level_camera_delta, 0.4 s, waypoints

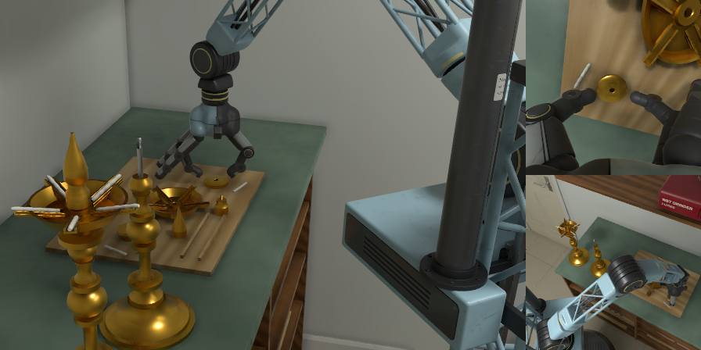R -91 715 1519, 0 100 0, -100 0 -7, 55, tips 0 -40 163, 30 125 157, 0 38 165, -30 125 157. Base. Camera 756, 1 43 90, 100 -3 0

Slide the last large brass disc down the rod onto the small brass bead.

R500517499500500500499t500499500i500500500m500500500r500499501 B500500500
